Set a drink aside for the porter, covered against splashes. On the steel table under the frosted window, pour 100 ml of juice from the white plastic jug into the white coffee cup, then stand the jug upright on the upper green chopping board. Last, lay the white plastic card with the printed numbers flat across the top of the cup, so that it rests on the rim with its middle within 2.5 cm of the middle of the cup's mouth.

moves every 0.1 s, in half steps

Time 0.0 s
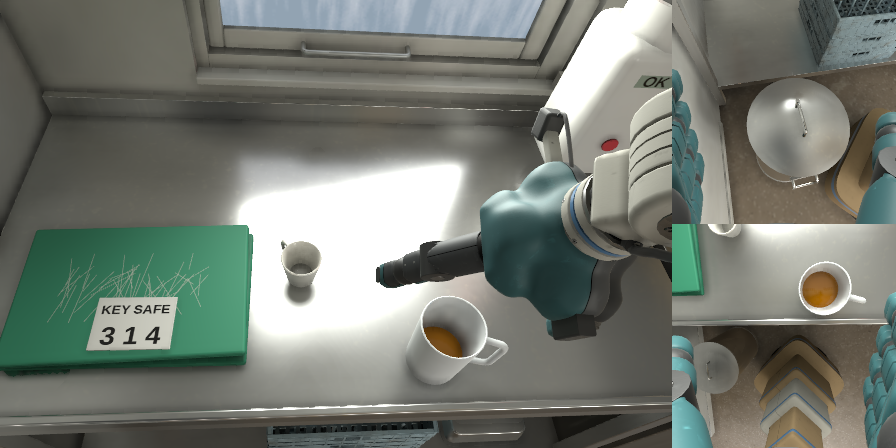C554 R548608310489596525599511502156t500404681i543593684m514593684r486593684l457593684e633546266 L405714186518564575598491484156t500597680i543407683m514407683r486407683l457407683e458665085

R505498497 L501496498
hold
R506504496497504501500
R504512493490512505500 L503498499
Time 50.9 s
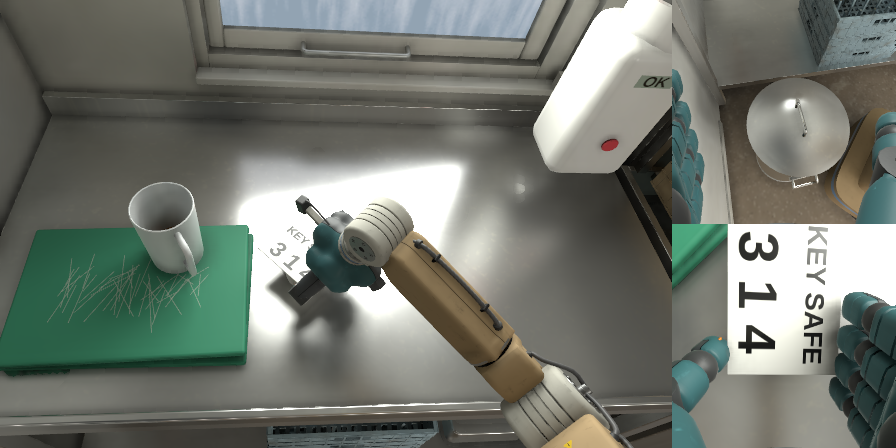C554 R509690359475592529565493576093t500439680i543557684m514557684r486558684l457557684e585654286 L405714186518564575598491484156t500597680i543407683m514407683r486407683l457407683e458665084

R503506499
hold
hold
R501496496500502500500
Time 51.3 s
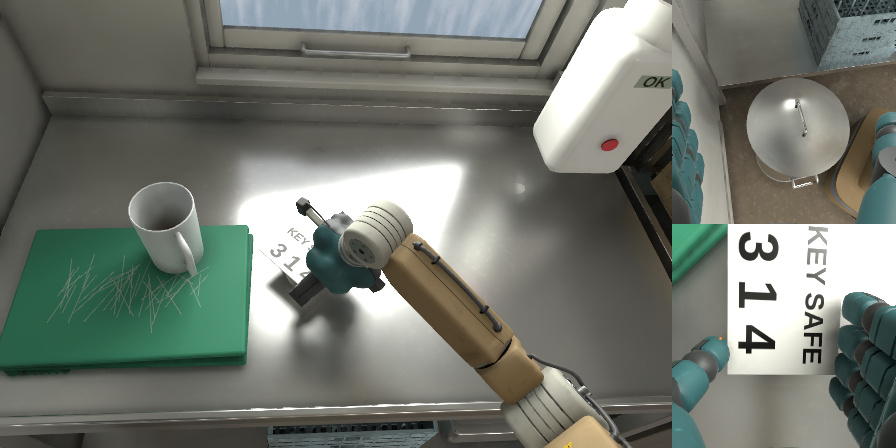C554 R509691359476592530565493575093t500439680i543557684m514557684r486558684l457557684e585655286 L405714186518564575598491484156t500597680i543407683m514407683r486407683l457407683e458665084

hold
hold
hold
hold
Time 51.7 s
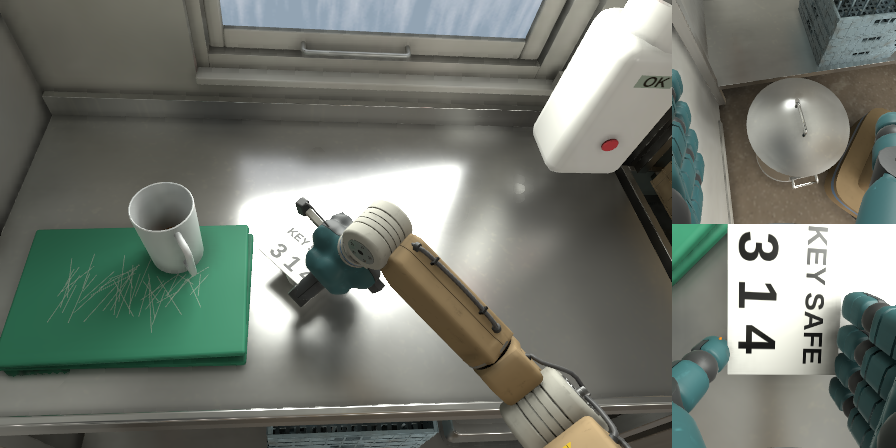C554 R509691359476592530566493575093t500439680i543557684m514557684r486558684l457557684e584655286 L405714186518564575598491484156t500597680i543407683m514407683r486407683l457407683e458665084

hold
R501494498
hold
hold
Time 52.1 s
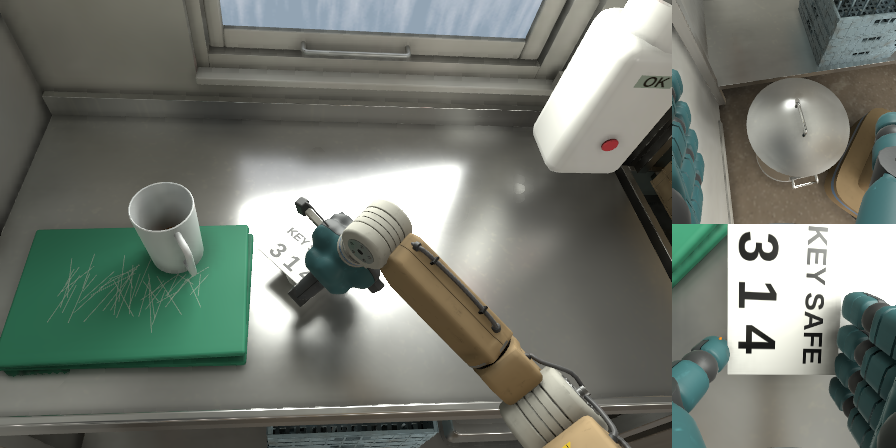C554 R509691359476592530566493575093t500439680i543557684m514557684r486558684l457557684e584655286 L405714186518564575598491484156t500597680i543407683m514407683r486407683l457407683e458665084

hold
R503498499t500511500i500495500m500495500r500495500l500495500
Rt500499500i500499500m500499500r500499500l500499500
Ri500501500m500501500r500501500l500501500
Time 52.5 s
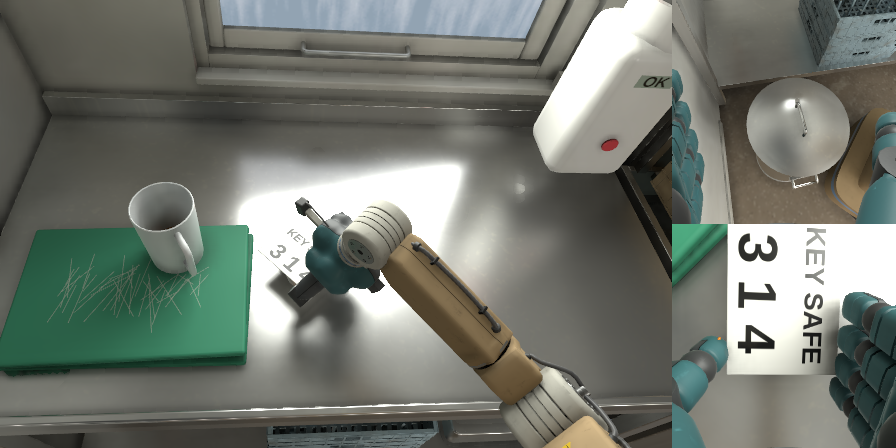C554 R509691359476592530566493575095t500437680i543558684m514558684r486558684l457558684e584655286 L405714186518564575598491484156t500597680i543407683m514407683r486407683l457407683e458665084

Rt500499500i500502500m500502500r500502500l500502500
Rt500499500i500503500m500503500r500503500l500503500
Rt500498500i500503500m500503500r500503500l500503500
Rt500492500i500508500m500508500r500509500l500508500
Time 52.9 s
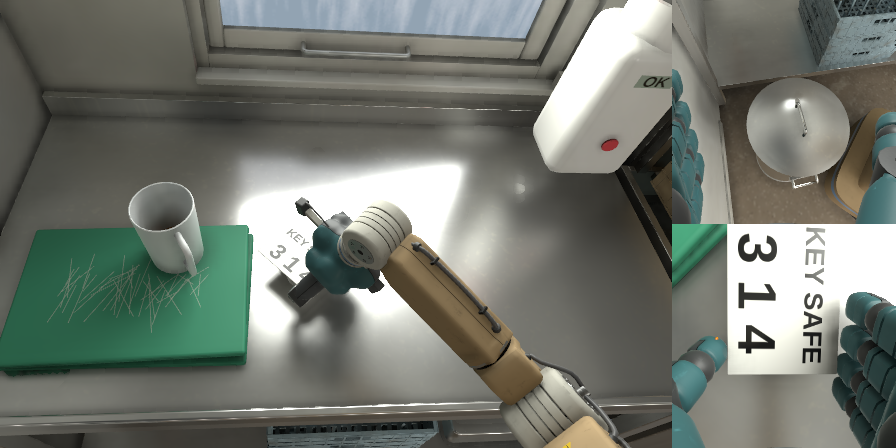C554 R509691359476592530566493575100t500435680i543561684m514561684r486561684l457561684e584655286 L405714186518564575598491484156t500597680i543407683m514407683r486407683l457407683e458665084

Rt500487500i500512500m500512500r500513500l500512500
Rt500490500r500510500
hold
hold
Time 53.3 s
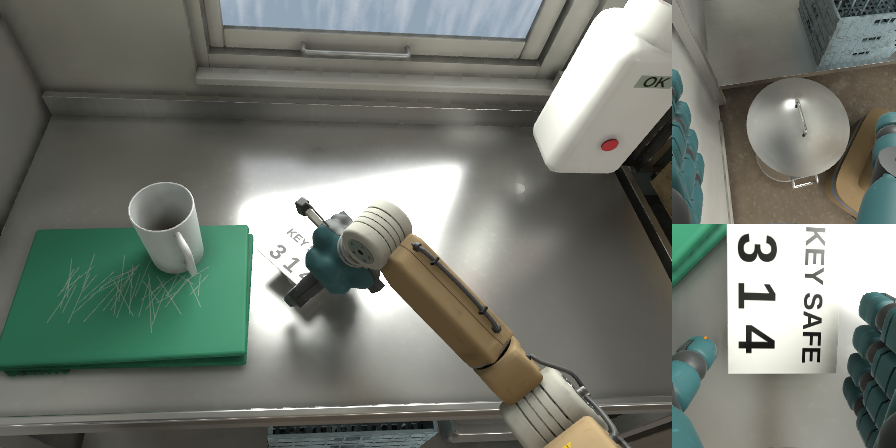C554 R509691359476592530566493575120t500426680i543572684m514572684r486572684l457572684e584655286 L405714186518564575598491484156t500597680i543407683m514407683r486407683l457407683e458665084

hold
R503490499
R503478499
R501464496
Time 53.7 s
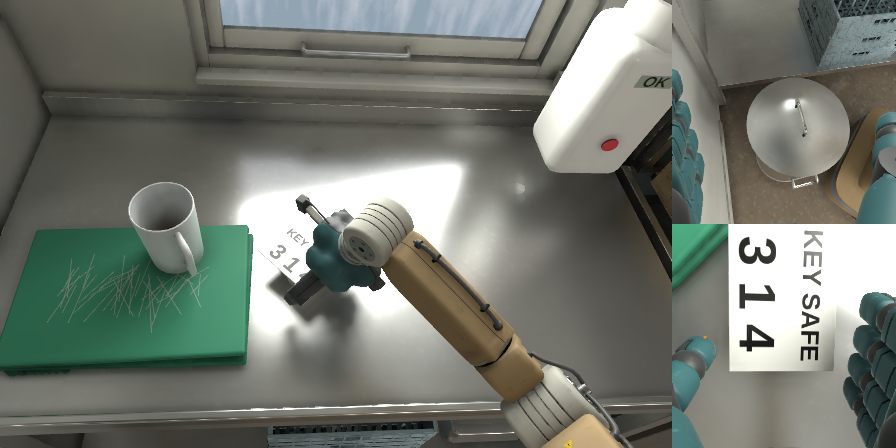C554 R509688358476592530566493575121t500425680i543572684m514572684r486572684l457572684e585654286 L405714186518564575598491484156t500597680i543407683m514407683r486407683l457407683e458665084

R504452495
R511440487
R517434474497502503500
R525432462494502504500
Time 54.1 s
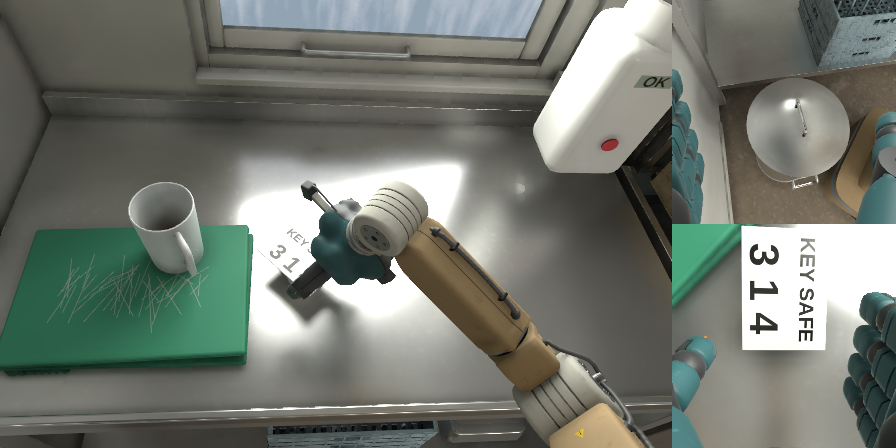C554 R511676354475592529567495574121t500425680i543572684m514572684r486572684l457572684e588650289 L405714186518564575598491484156t500597680i543407683m514407683r486407683l457407683e458665084

R530436455494502504500
R527442456495502503500
R523448463493502502500
R518460472
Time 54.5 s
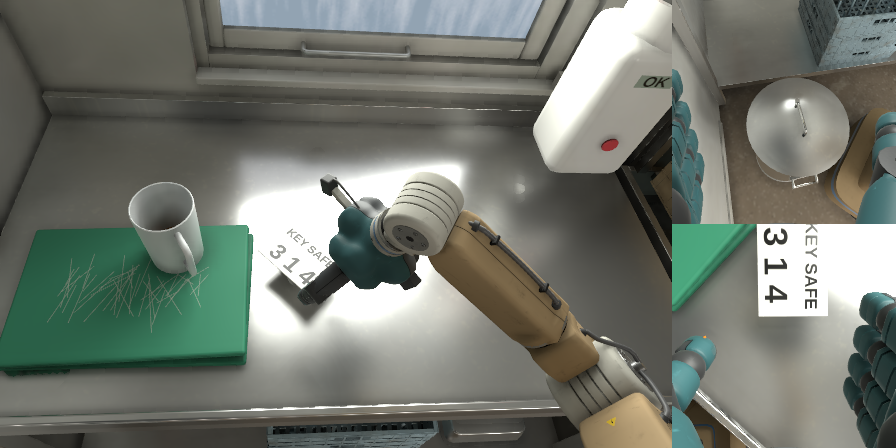C554 R516664346473593527568498573121t500425680i543572684m514572684r486572684l457572684e597644292 L405714186518564575598491484156t500597680i543407683m514407683r486407683l457407683e458665084

R513470479495500503500
R511482485
R507490492
R503496497
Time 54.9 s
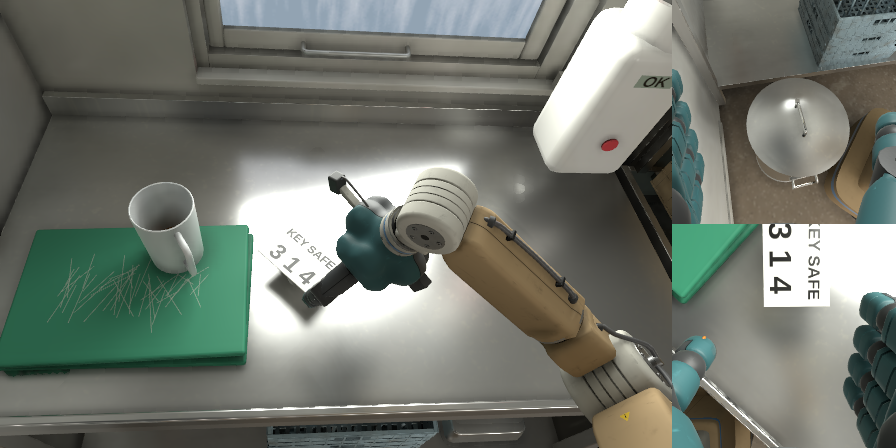C554 R518661343473593526568500573121t500425680i543572684m514572684r486572684l457572684e600640293 L405714186518564575598491484156t500597680i543407683m514407683r486407683l457407683e458665085

hold
hold
hold
hold
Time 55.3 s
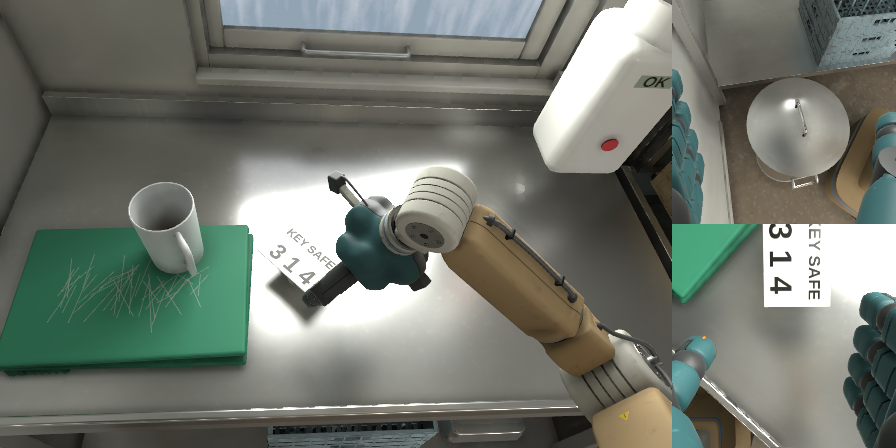C554 R518661344473593525568500573121t500425680i543572684m514572684r486572684l457572684e600640293 L405714186518564575598491484156t500597680i543407683m514407683r486407683l457407683e458665085

hold
hold
hold
hold
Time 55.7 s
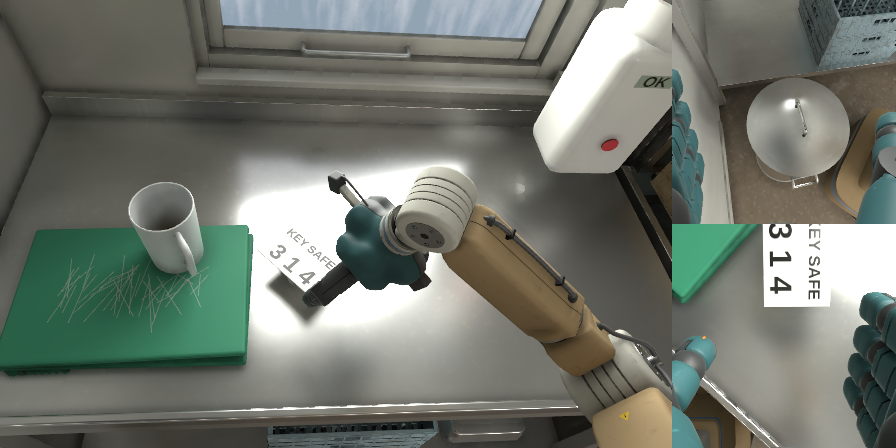C554 R518661344473593525568500573121t500425680i543572684m514572684r486572684l457572684e600640293 L405714186518564575598491484156t500597680i543407683m514407683r486407683l457407683e458665084

hold
hold
hold
hold
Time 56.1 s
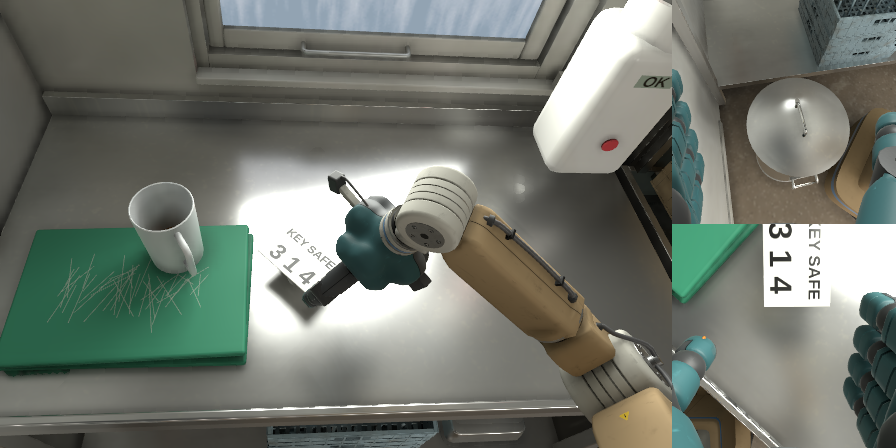C554 R518661344473593525568500573121t500425680i543572684m514572684r486572684l457572684e600640293 L405714186518564575598491484156t500597680i543407683m514407683r486407683l457407683e458665084

hold
